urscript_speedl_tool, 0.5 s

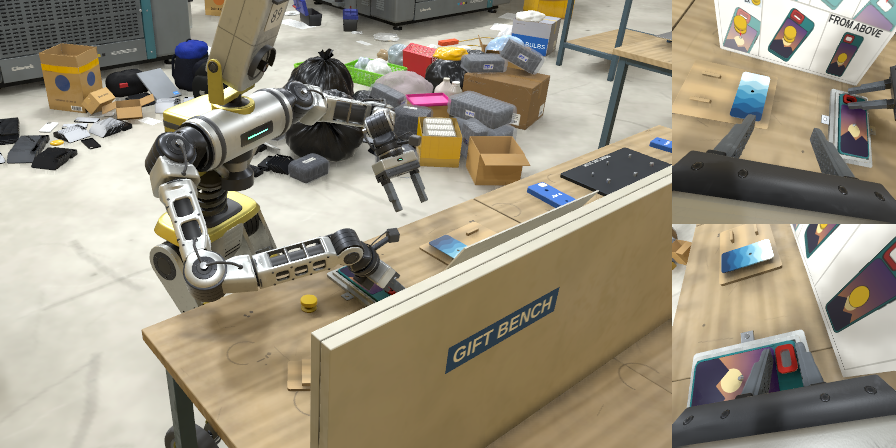R 153 890 1264, 54 73 41, 60 0 -80, 33. L 206 792 1484, 39 77 -50, -79 0 -62, 77. Base. Camera 929, 1 50 86, 100 -2 0

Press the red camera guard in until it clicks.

speedl(in_tool([0.014, -0.001, -0.015, 0.00, 0.00, 0.00]), a=5) # right
rq_move(179) # right
speedl(in_tool([0.000, 0.000, 0.000, 0.00, 0.00, 0.00]), a=5) # left
rq_move(77) # left
set_base([0.000, 0.000, 0.000])
